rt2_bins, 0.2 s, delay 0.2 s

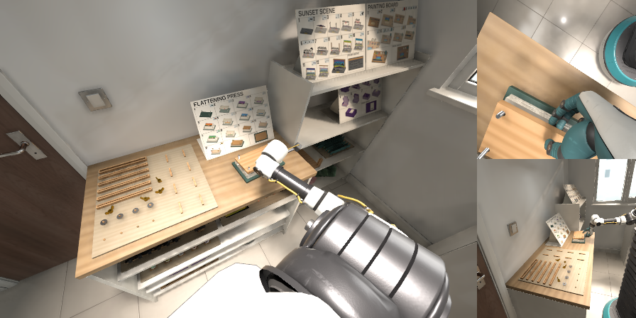R 414 -528 67, 77 -36 -53, -54 9 -84, 21, tips 15 29 124, 24 65 125, 6 65 125, -10 40 65, -22 40 57. Base. Head -40 46. Camera 54 -57 707, 53 -44 -72, -64 -77 0

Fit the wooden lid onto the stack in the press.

0 118 129 138 126 118 128 201 128 128 128 128 128 128 128 124 127 128 128 128 128 128 128 128 128 128 128 128
